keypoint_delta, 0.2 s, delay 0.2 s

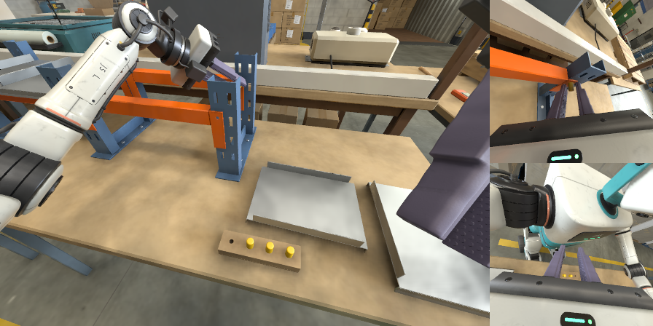R 131 107 56, -50 71 -50, -86 -44 25, 32. L -20 192 526, 68 56 47, 69 -71 -16, 22. Base. Head -7 43. Camera 370, 0 68 73, 100 0 0

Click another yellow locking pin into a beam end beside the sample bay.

R500500500 L490478474507494497503502496 B500500500
